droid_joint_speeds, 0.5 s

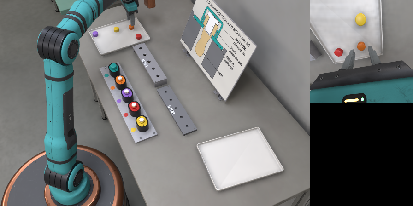R joints -60 17 85 0 78 45, 438 663 902, 0 0 -100, -27 96 0, 40. Camera 407 -778 2003, 6 63 -78, 99 -13 -4

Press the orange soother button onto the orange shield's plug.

[0.00, 0.01, 0.06, 0.00, -0.07, 0.00, 0.64]
